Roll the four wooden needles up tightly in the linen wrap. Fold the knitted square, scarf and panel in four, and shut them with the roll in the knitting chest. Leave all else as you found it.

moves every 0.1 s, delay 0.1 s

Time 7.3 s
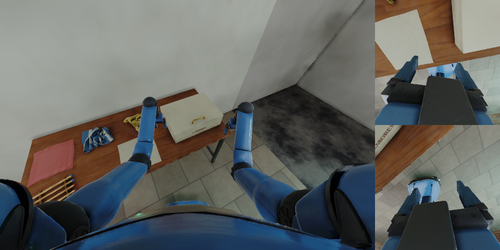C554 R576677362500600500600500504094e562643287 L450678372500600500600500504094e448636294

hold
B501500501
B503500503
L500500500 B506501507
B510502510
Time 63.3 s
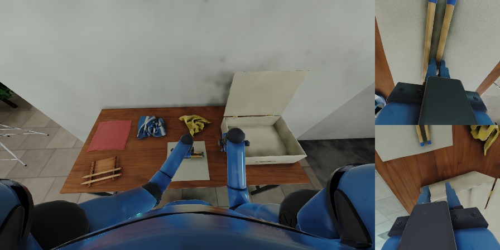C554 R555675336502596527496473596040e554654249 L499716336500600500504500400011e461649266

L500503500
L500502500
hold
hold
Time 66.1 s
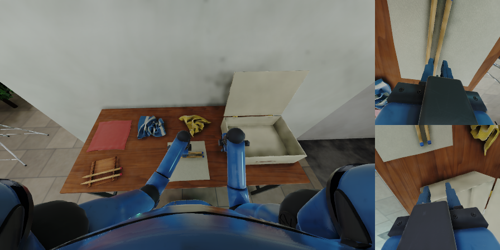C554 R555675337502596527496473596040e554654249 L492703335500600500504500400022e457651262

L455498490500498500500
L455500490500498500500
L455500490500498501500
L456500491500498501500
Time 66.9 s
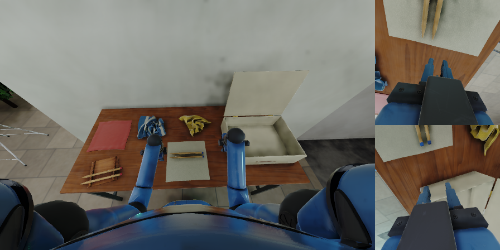C554 R555675336502596527496473596040e554654249 L453702327501600501510501401022e447654247

L456500491
L456500491499498501500
L455500491499498501500
L455500491500498501500
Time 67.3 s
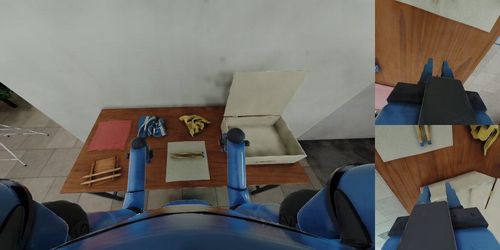C554 R555675337502596527496473596040e554654249 L433702323500600500514500401025e445654244

L455500491500498500500
L455499491500498500500
L455499491500498501500
L455500491500497501500
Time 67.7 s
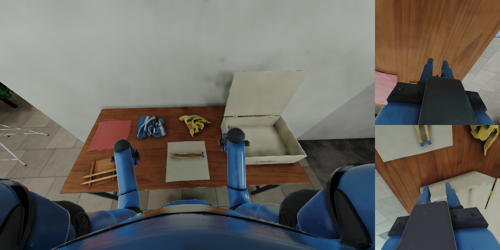C554 R555675337502596527496473596040e554654249 L414702318501600500517500401025e444654246

L455500492
L455499492500498501500
L455500491500498501500
L455500491500498501500
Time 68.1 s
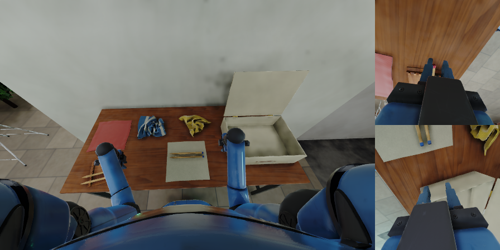C554 R555675336502596527496473596040e554654249 L396702315501600500520500402025e440654249

L455499491500498501500
L455499491500498501503
L455500491500497501500
L457502492
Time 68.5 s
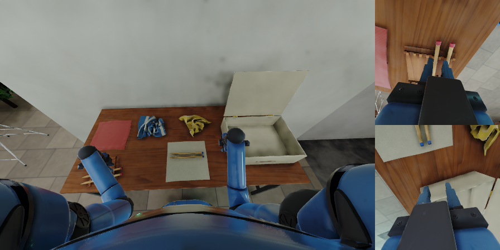C554 R555675337502596527496473596040e554654249 L374702310500600501523501403025e430651255

L465509493500498500500
L474516495
L487519497
L496518499
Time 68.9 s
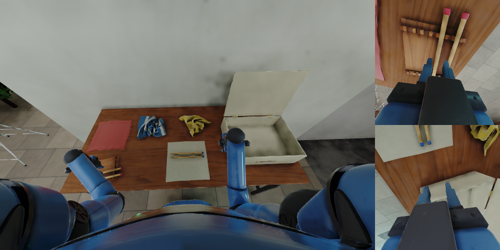C554 R555675336502596527496473596040e554654249 L360707307501600501526501403028e423649258

L500514500
L501510500500500501500
L501508500
L500506500
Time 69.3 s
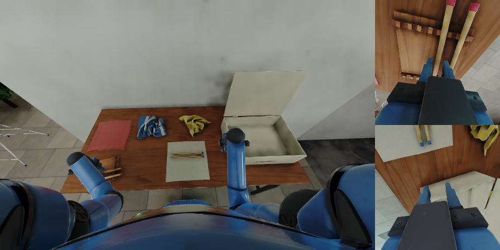C554 R555675336502596527496473596040e554654249 L360713307500600500526500403028e423649258

L500503500
hold
hold
L500499500500500500480
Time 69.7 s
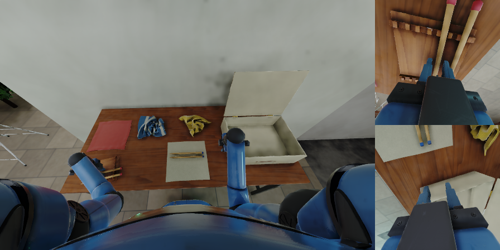C554 R555675336502596527496473596040e554654249 L360714307500600501526501403028e423649258

hold
hold
L500500500
hold
hold
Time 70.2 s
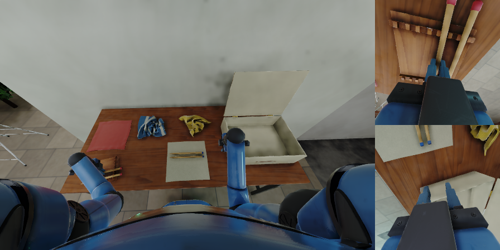C554 R555675337502596527496473596040e554654249 L360714307500600500526500403011e423649258

hold
L500500500500500500497
L500500500500500500497
L500500500500500500497
L500500500500500500497
L500500500500500500497
L500500500500500500504
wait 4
L500492500
L500483500
L502473500
L507468501
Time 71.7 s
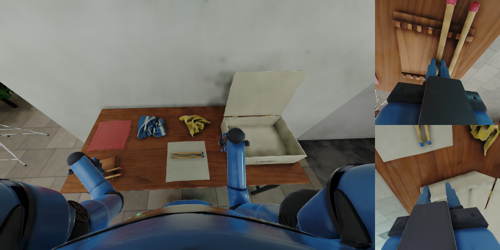C554 R555675336502596527496473596040e554654249 L360709307500600501526501403011e423649257

L521473503500501500500
L536482505499502500500
L544492507499502499500
L546498508500502499500
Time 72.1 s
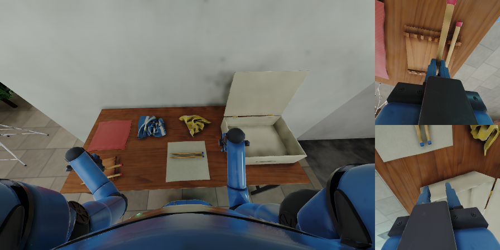C554 R555675337502596527496473596040e554654249 L371699309499600500524500403011e431652254

L546501507500502499500
L546501507500503499500
L546501507
L546501507500502500500
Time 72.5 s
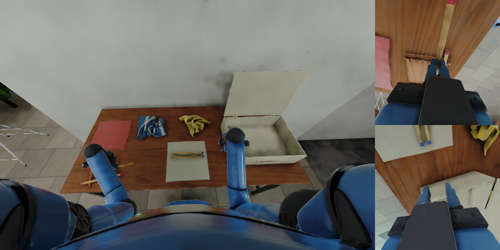C554 R555675336502596527496473596040e554654249 L391699312500600500520500402011e440654248

L546501508500503500500
L546501508
L546500508501502499500
L546500508501503499500
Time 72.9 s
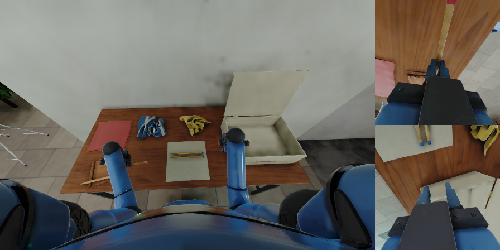C554 R555675336502596527496473596040e554654249 L412699316499600500517500402011e445654243

L546501508500503499500
L546501507500502499500
L546501508500502499500
L546500508500502499500
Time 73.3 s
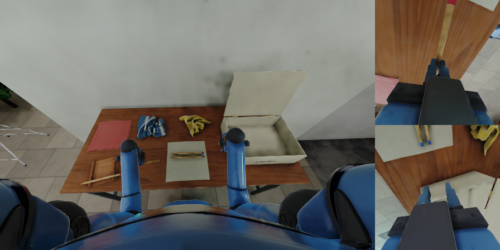C554 R555675337502596527496473596040e554654249 L432699319499600500513500401011e446654241

L546500508500502499500
L545501509500502500500
L546501509500503500500
L546500508500503499500
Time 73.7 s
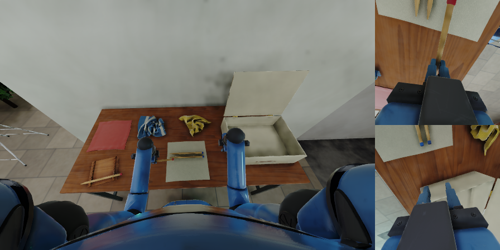C554 R555675337502596527496473596040e554654249 L450700322499600500511500401011e447654243

L546500508501502499500
L546501508500502499500
L546501509500502499500
L546503508500502499500
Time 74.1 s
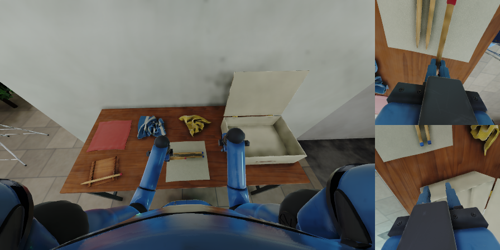C554 R555675337502596527496473596040e554654249 L470700325499600500507500400011e449654249

L545509507500502499500
L542515506
L535521504
L528524503
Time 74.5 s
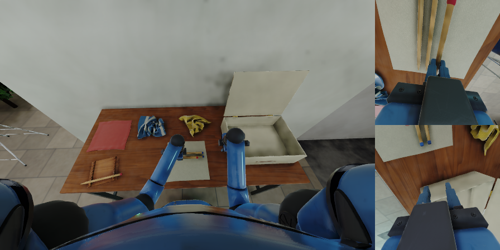C554 R555675336502596527496473596040e554654249 L491705328500600500504500400011e456652258

L521520502
L514515501
L507512500
L502509500
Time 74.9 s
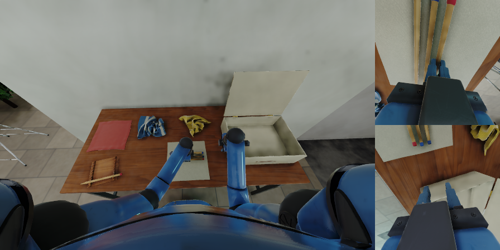C554 R555675336502596527496473596040e554654249 L499714329500600500504500400011e459651260

L500507500
L500505500
L500504500
L500503500
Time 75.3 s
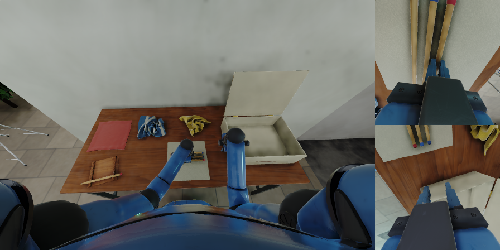C554 R555675336502596527496473596040e554654249 L500717329500600500504500400011e459651260

hold
hold
hold
hold
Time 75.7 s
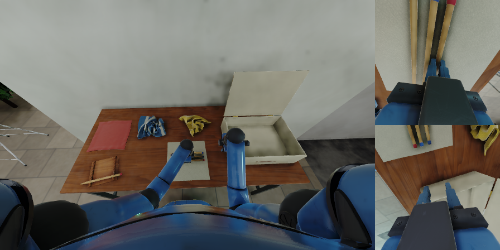C554 R555675337502596527496473596040e554654249 L500717329500600500504500400011e459651260

L500500500500501501510
L500500500500501501508
L500501500500500500500
hold
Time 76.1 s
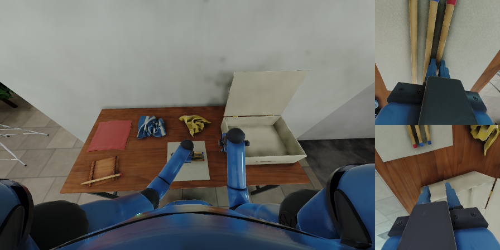C554 R555675336502596527496473596040e554654249 L500717329500600500504500400021e459651260

hold
hold
L500497500
L500494500
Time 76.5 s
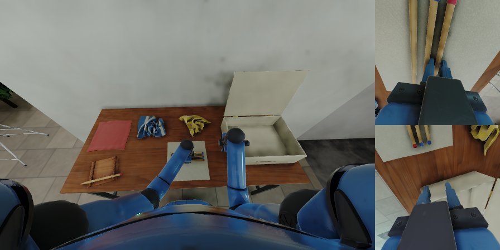C554 R555675336502596527496473596040e554654249 L500718329500600500504500400019e459651260

L500492500
L500491500
L500491501500500500531
L500493504
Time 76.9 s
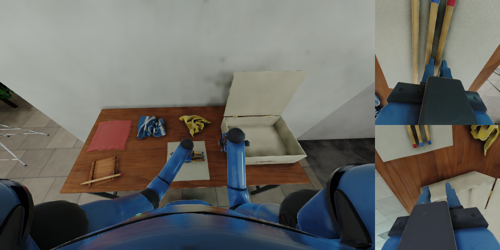C554 R555675336502596527496473596040e554654249 L500714329500600500504500400019e459651260

L499495508500500500540
L499498511500500500540
L499499513500500500540
L500500512500500500532
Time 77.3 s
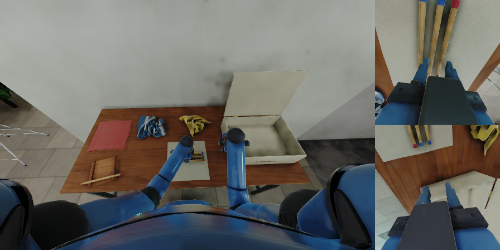C554 R555675337502596527496473596040e554654249 L499712333500600500504500400058e460650264

L500502509
L500505504
L500506501
L500508500
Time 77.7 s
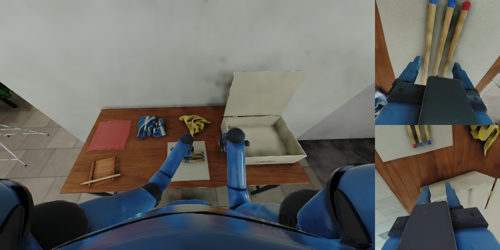C554 R555675336502596527496473596040e554654249 L499714336500600500504500400082e461649266

L500508500
L500506500
L500504500
hold
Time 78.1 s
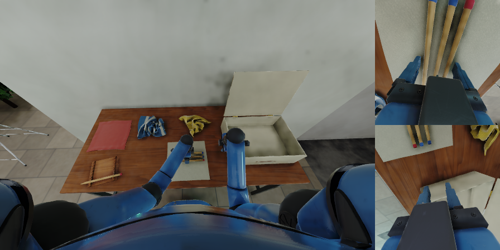C554 R555675336502596527496473596040e554654249 L499717336500600500504500400082e461649266

hold
L500500499500500500494
hold
hold
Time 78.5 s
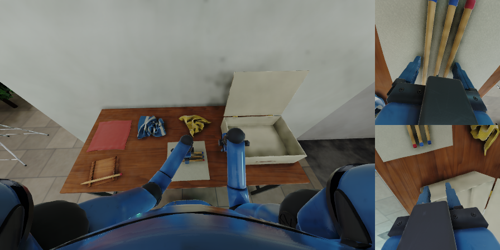C554 R555675337502596527496473596040e554654249 L499717336500600500504500400082e461649266

hold
hold
hold
L500499500500500500496
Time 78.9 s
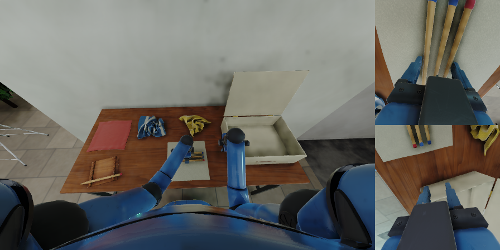C554 R555675336502596527496473596040e554654249 L499717336500600500504500400076e461649266

hold
L500500500500500500496
L500500501
L500500502500500500496
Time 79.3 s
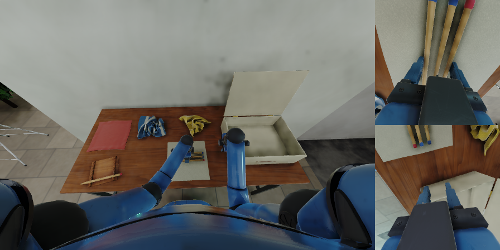C554 R555675337502596527496473596040e554654249 L499717336500600500504500400068e461649267

L499500502
L499500502500500500496
L500499502
L500499502500500500496
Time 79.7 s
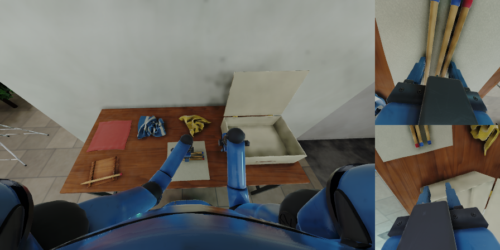C554 R555675336502596527496473596040e554654249 L499717337500600500504500400060e462649267

L500500502
L500500502500500500496
L500499502
L500499502500500500496
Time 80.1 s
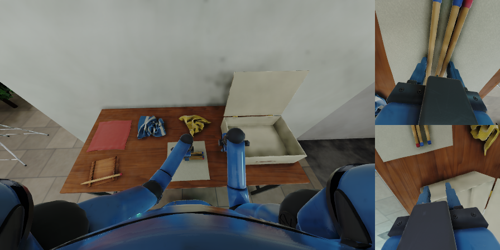C554 R555675336502596527496473596040e554654249 L499717338500600500504500400052e462648268

L500500502
L500500502500500500496
L500500502
L500500502500500500496
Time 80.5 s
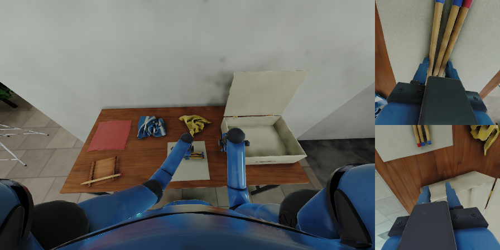C554 R555675336502596527496473596040e554654249 L499717339500600500504500400044e462648269

L500500502
L500499502
hold
L500500501
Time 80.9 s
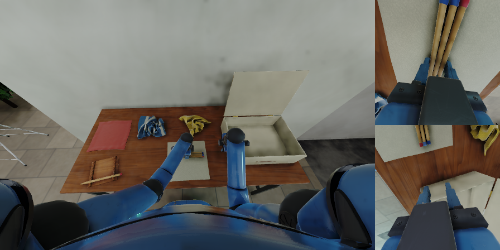C554 R555675336502596527496473596040e554654249 L499717340500600500504500400040e463648270

hold
hold
hold
hold
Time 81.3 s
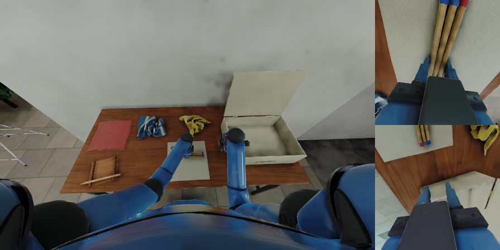C554 R555675336502596527496473596040e554654249 L499717340500600500504500400040e463647270

L500500499500500500506
hold
hold
hold
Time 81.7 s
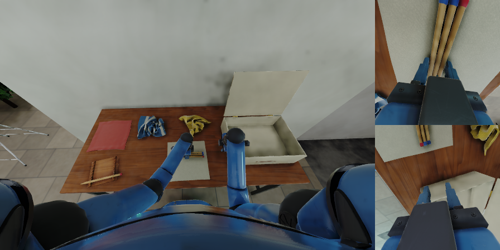C554 R555675336502596527496473596040e554654249 L499717340500600500504500400046e463647270

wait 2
L500498500
L500495500
L500491500
L500487500
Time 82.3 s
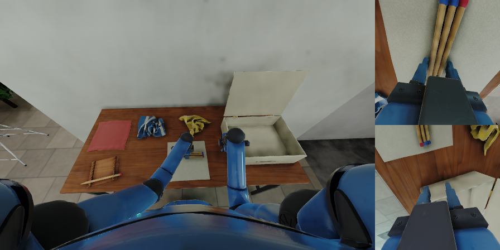C554 R555675336502596527496473596040e554654249 L499716340500600500504500400046e462648270

L500489500
L500494499
hold
L500500500
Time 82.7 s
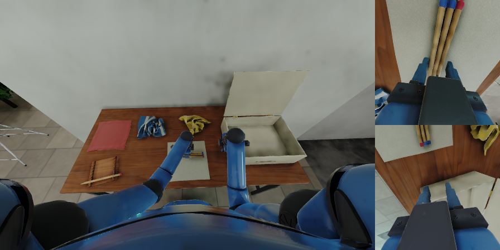C554 R555675337502596527496473596040e554654249 L499712340500600500504500400046e462648269

hold
L498496500500500500497
L496488500
L491481499
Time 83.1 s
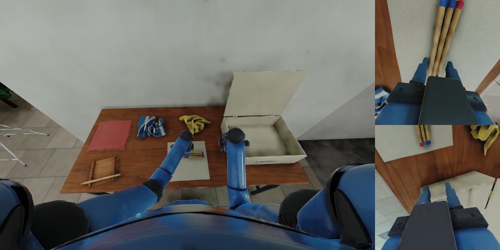C554 R555675336502596527496473596040e554654249 L498710340500600500504500400046e462648269

L484476497
L474479494500499500496
L464489489500498500500
L457496487500498500500
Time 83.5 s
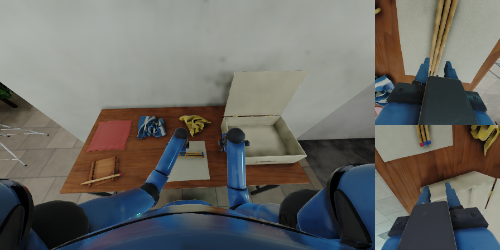C554 R555675336502596527496473596040e554654249 L487702337500600501505501400039e456650263

L455499486500498501500
L456500486500498501500
L457501486500498500500
L456500486499498500497
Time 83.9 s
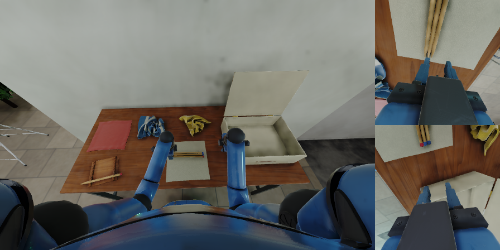C554 R555675337502596527496473596040e554654249 L471702332500600501508501400039e451653256

L456500486499498501500
L456500486500498501496
L457500486500498501500
L456500486500497501500
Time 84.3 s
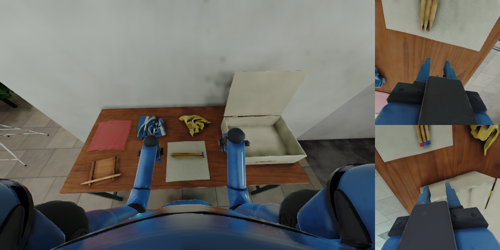C554 R555675336502596527496473596040e554654249 L449702325500600500511500401035e447654246

L456500486
L457500487500498500500
L457500487500498500500
L456500486500498501497
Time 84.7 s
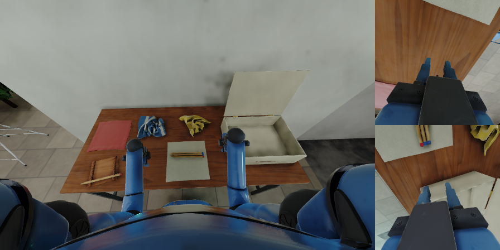C554 R555675337502596527496473596040e554654249 L430702319501600501515500401035e446654241

L455500486500498501500
L456500487500498501500
L456500487500498501500
L456500487499498501500
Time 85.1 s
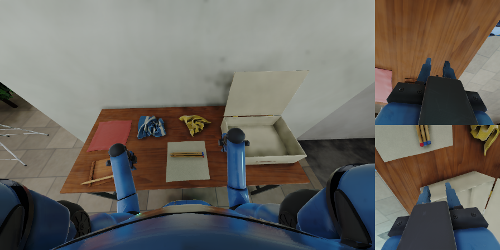C554 R555675337502596527496473596040e554654249 L410702313501600501518501402032e445654241

L455500487499497501500
L455500487500497501497
L456500486500498501500
L456500486500498501500
